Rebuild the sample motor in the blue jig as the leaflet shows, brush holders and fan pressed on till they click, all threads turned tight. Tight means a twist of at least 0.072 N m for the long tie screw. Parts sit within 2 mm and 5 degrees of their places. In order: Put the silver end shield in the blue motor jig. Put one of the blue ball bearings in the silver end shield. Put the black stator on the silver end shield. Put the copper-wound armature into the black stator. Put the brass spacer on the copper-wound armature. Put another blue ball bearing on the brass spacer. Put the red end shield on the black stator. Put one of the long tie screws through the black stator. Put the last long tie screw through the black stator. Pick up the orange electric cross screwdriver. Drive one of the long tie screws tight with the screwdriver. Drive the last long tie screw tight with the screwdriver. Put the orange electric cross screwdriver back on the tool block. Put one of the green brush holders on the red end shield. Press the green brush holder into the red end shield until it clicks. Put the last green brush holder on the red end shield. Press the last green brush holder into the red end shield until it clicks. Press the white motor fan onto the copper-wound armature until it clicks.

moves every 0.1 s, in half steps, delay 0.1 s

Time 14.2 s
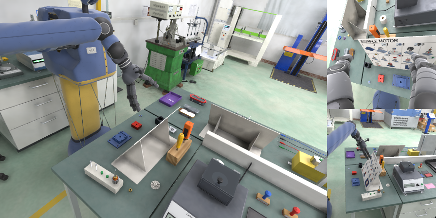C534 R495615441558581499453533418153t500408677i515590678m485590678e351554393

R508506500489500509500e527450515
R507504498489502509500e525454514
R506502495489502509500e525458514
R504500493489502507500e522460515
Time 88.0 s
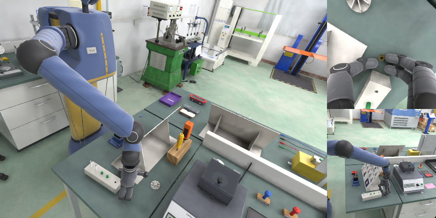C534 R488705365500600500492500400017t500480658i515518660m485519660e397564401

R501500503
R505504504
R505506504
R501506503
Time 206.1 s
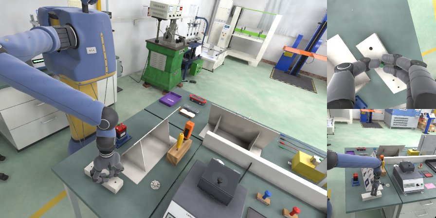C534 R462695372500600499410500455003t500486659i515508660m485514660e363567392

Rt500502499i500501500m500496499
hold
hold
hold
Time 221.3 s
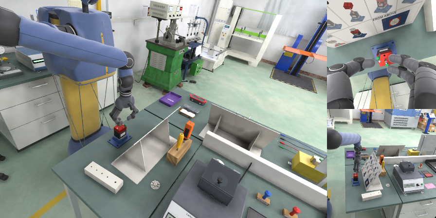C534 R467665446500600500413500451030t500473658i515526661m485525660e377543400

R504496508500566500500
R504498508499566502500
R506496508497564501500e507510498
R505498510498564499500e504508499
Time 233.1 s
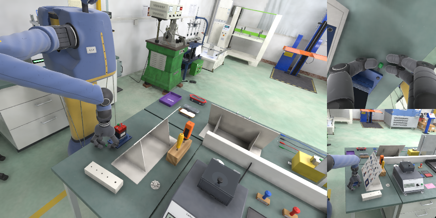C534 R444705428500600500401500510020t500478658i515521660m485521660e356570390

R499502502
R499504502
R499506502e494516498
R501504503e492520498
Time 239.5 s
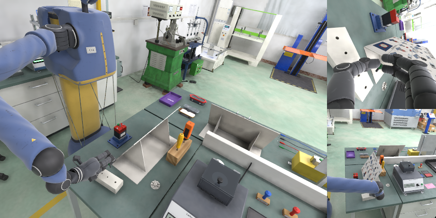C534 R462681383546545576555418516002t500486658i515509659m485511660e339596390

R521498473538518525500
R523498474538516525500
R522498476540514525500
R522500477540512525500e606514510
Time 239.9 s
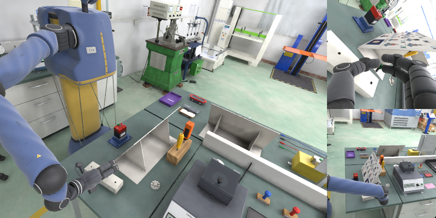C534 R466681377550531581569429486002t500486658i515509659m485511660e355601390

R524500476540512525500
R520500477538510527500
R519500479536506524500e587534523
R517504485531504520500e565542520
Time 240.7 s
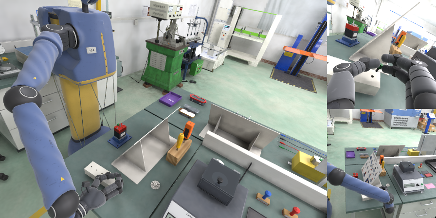C534 R473685368552509585582465454002t500486658i515509659m485511660e377610395

hold
R499496504
hold
hold
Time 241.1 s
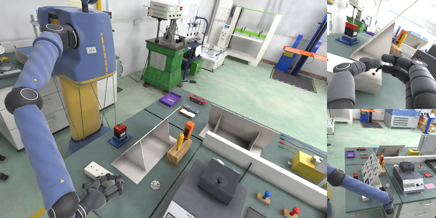C534 R473686368552509585582465454002t500486658i515509659m485511660e376611395

R496502505t500502500i500499500m500496498
R496506507e501520504
R496508507e498522506
R496506505e503520505
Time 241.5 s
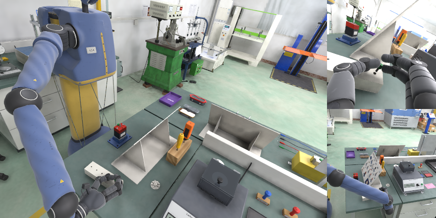C534 R472687369552509585582465454002t500486659i515508659m485511660e375612395

R498504506e510518507
R501502504e513518506
hold
hold
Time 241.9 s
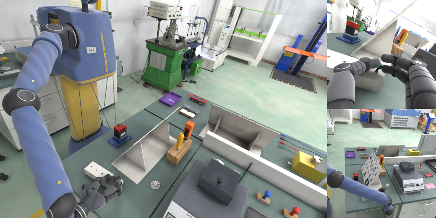C534 R472689369552509585582465454001t500486659i515508659m485511660e374613395

hold
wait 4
R501496504
R500498506
R500500506
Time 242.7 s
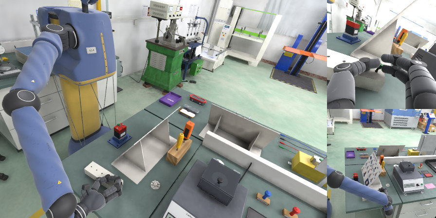C534 R472689369552509585582465454001t500486659i515508659m485511660e374613395

R499500504
R499500504
R499500504e505516506
R499500504e499516504
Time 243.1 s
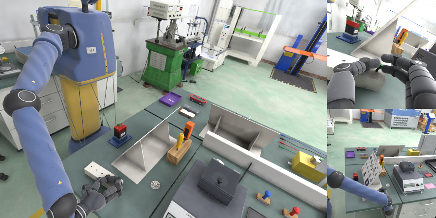C534 R473690369552509585582465454001t500486659i515508659m485511660e374614395

Re503516505
R496498505
R499496504
hold
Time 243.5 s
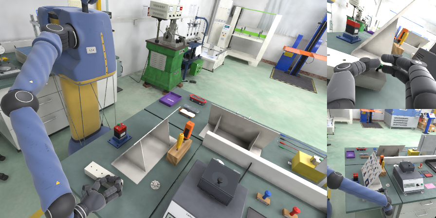C534 R472690369552509585582466454001t500486659i515508659m485511660e372614395

hold
hold
hold
hold
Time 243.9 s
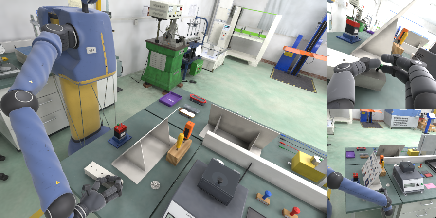C534 R472690369552509585582466454001t500486659i515508659m485511660e372614395

hold
R497496503
hold
R496496505m500498499
Rt500502498
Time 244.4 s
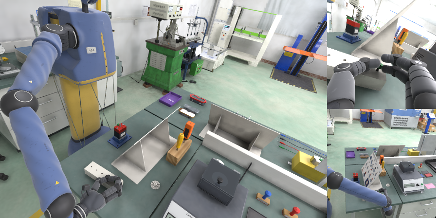C534 R472690369552509585582466454001t500486659i515508659m485511660e371614395

hold
hold
R499494504t500501500m500498499
Rt500500501m500499500
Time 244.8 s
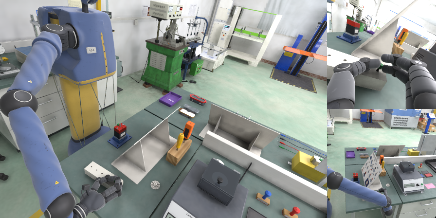C534 R472690369552509585582465454001t500486658i515508659m485512660e371614395

R499494504t500498501i500502500m500501500
Rt500497500i500503500m500503500
Rt500496500i500505500m500504500
Rt500495499i500507500m500505499
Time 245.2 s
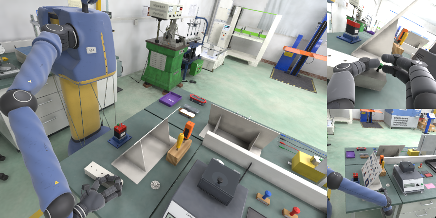C534 R472690369552509585582465454006t500484659i515510659m485513660e371614395

Rt500497500i500507501m500504500
hold
Rm500501500
Rt500501499
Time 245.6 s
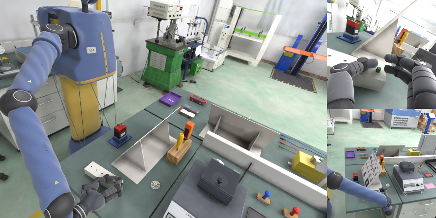C534 R472690369552509585582465454015t500480659i515517660m485518660e371614395

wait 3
R499484504t500498500i500502500m500502500
R497470501
R492456491
R487450481498498499500
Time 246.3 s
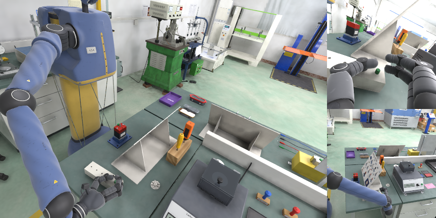C534 R472687369552509585582466454018t500479658i515519660m485519660e369611394

R490462486488498492500
R496480499478498485500
R496490505465496477500
R496490505455494471500
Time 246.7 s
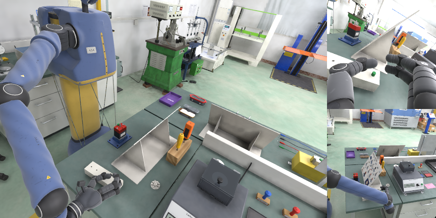C534 R470681366552515584579455459018t500479658i515519660m485520660e363604392

R497490503449492467500
R496490505447490469500
R498490506445488468500
R496488505445484468500
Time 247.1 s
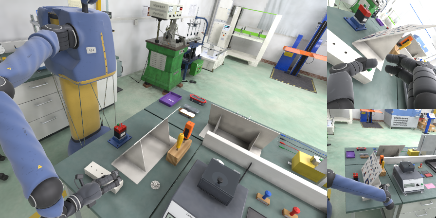C534 R470680366552530580569430482018t500479658i515519660m485520660e355597390

R496490507446482471500
R496490505446480473500
R498490506446476473500
R498490506448474473500
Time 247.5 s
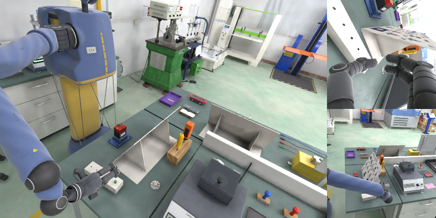C534 R469679366550551570548416526018t500479658i515519660m485520660e347580389

R496490507449472476500e496452501
R496492507448472478500e489466501
R498492508448468479500e490480499
R498492508449466482500e492490500
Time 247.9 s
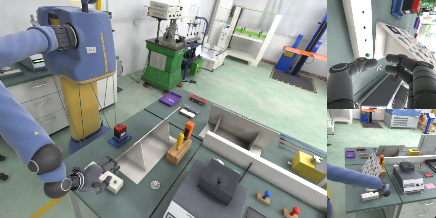C534 R468679367548566558524427563018t500479658i515519660m485520660e343572390

R498492508448464484500e495496503
R496494507450462486500e494498500
R498496508452460487500e496488501
R500496508451458489500e502492501
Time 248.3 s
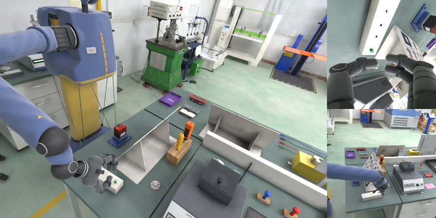C534 R468678367543579543496454589018t500479658i515519660m485520660e339570390

R500498508452458491500
R498496506454458494500e502488501
R498498506453456496500e510492501
R500500506454454498500
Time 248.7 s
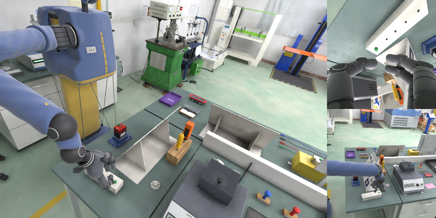C534 R467679368538589527465487593018t500479658i515519660m485520660e338567390

R500498506454454500500e516490501
R500498506456454501500
R500500508456452505500
R501500509458452508500e525486501
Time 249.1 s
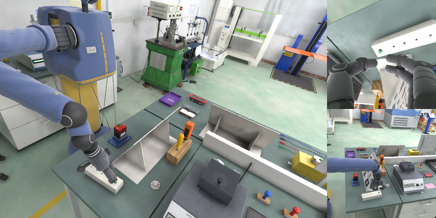C534 R467680368532594511439512579018t500479658i515519660m485520660e339565391

R502500507459452510500e523502499
R498502506460452513500
R500502506462454513500
R502498507464456516500e532506499
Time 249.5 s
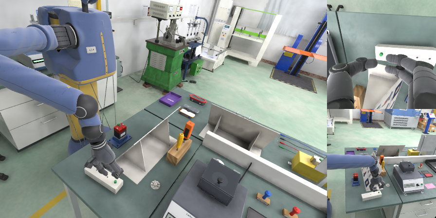C534 R467681368524596490413526542018t500479658i515519660m485520660e345561391

R500500506470462516500
R501502504475470513500
R501498503485482508500
hold
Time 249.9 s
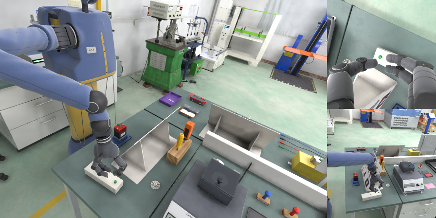C534 R467681368519595476403523513018t500479658i515519660m485520660e349561391

hold
R499496504
R501498503501500503500
R512512495511492512500
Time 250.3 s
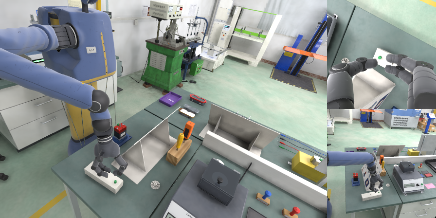C534 R467681368518595476403522511018t500479658i515519660m485520660e350561391

R523528488521484521500
R525544487529478528500
R520552490533476529500
R512544495521484519500
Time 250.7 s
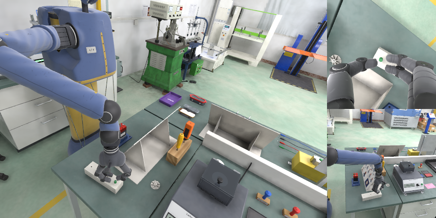C534 R471689366505600493400505501018t500479658i515519660m485520660e364562392

R502530501
R495512503
R497500503
hold
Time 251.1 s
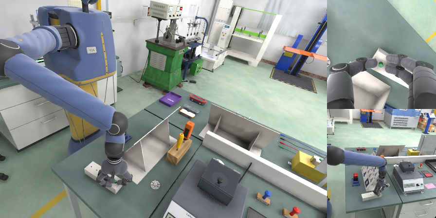C534 R472695365500600500400500497018t500479658i515519660m485520660e374566394

hold
hold
hold
R499496504500502500500t500506500i500495500m500495500
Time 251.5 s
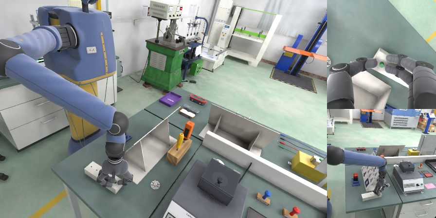C534 R472695365500600500400500497018t500479658i515519660m485520660e375566394

R499496504503502499500
Ri500495500m500495500
R499498502500500500500t500503500i500495500m500495500
Rt500503500i500495500m500495500
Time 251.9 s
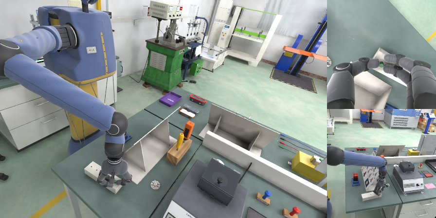C534 R472695365500600501400500498007t500485658i515514660m485514660e375566394

Rt500503500i500495500m500495500
Rt500499500i500495500m500500499
Rt500500499i500500499m500498499
Rt500502498i500500499m500497498
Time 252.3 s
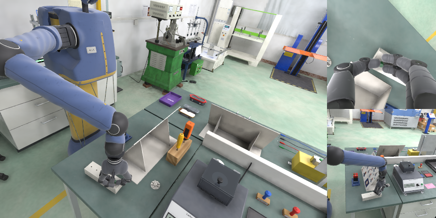C534 R472695365500600500400500498003t500485659i515509660m485513661e375566394

R499496502
hold
hold
hold
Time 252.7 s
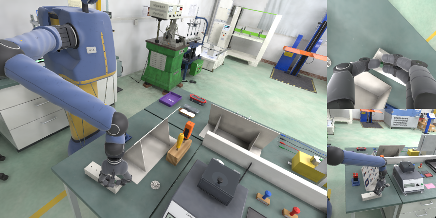C534 R472695365500600500400500498003t500486658i515509659m485513660e375566394

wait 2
R499476502
R497458503
R480448504498496499500
R460450508498490499500
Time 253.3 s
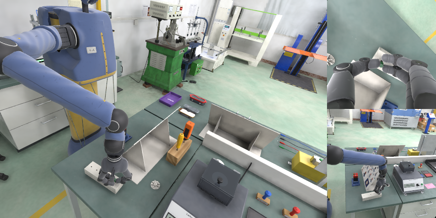C534 R472690365500600500400500497003t500486658i515509659m485513660e374564394

R444446518494482498500e437468495
R440442531490476497500
R440442550487472494500
R444446566485470493500
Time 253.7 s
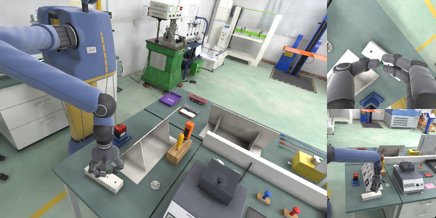C534 R459678371504600493402502480003t500486658i515509659m485513660e354556392

R449452574485468493500
R457458577485470493500e425486504
R467464578485470493500
R477466579485468493500
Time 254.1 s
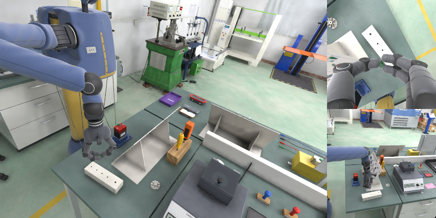C534 R450670384511598484408504461003t500486658i515509659m485513660e340553393

R491468581494468500500
R503474585502468507500
R519478588507468511500e542472505
R530482591508466513500
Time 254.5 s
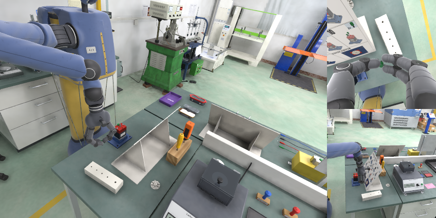C534 R450664404514598484421501438003t500486658i515509659m485513660e338549394

R536482591510466514500
R538486594510468514500
R538484594509468511500e578474512
R536484593509466511500
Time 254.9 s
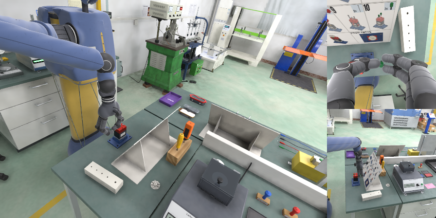C534 R456662420508599492436499423003t500486658i515509659m485513660e350544395

R536490591508466513500
R536502587508470513500
R527526567508478509500
R515546545506484506500e549520503
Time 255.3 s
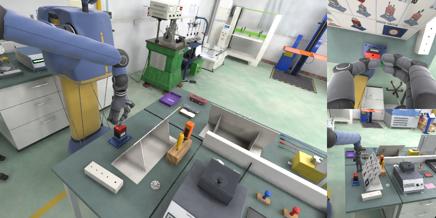C534 R464662439501600498455498411003t500486658i515509659m485513660e368539399

R505552523e530528497
R501544509e514528494
R499526504e502518494
Re497512495
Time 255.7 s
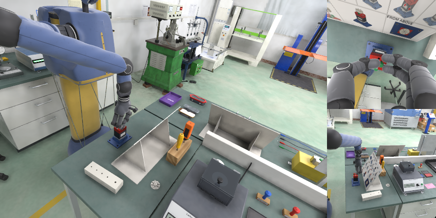C534 R465673443499600500460499408003t500486658i515509659m485513660e377543399

hold
hold
R504500508501500496500
R509502511502500494500
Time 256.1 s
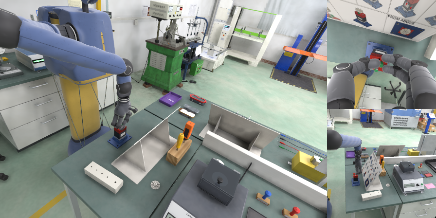C534 R466673443500600500460500408003t500486658i515509659m485513660e376544399

R507502511
R503502505499500497500
hold
R499500502
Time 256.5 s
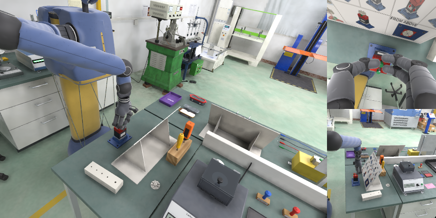C534 R467674444502600500460501408003t500486658i515509659m485513660e376545399

R499502504
R499504504
hold
R499500502
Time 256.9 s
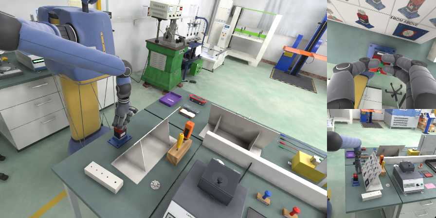C534 R467674444502600500460501408003t500486658i515509659m485513660e377546399

hold
hold
hold
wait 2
R499498504
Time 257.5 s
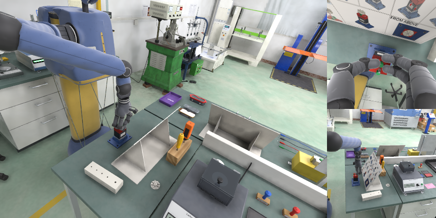C534 R467675444502600500460501408003t500486658i515509659m485513660e376546399

hold
hold
hold
R499502502
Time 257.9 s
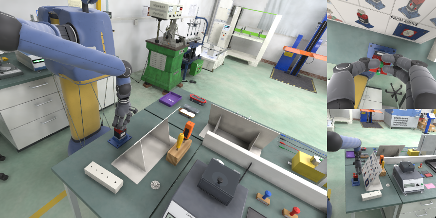C534 R467675444502600500460501408003t500486658i515509659m485513660e376546399

R499504502
R499506502
R499506502
R499506504
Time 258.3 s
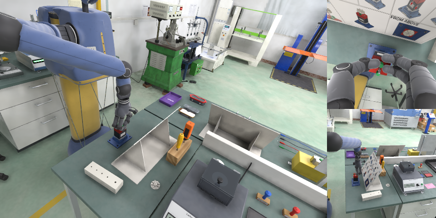C534 R467676444502600500460501408003t500486658i515509659m485513660e377547398

R499504504
R499504502
R501502503
Rt500502500
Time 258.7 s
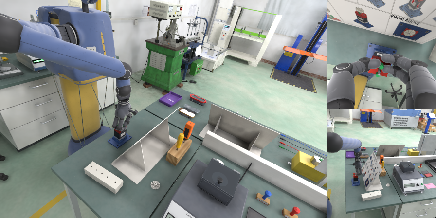C534 R467677444502600500460501408003t500486658i515509659m485513660e377548398

hold
hold
Rt500503498i500498499m500495498
R499500502t500505497i500497498m500493497
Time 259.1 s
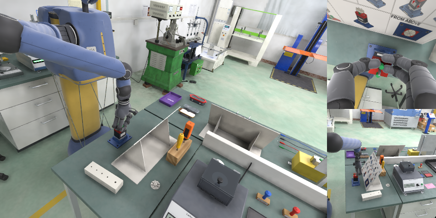C534 R467677444502600500460501408003t500486658i515509659m485513660e377548398

Rt500506497i500497498
Rt500505498
R499498504i500498500m500493497
hold
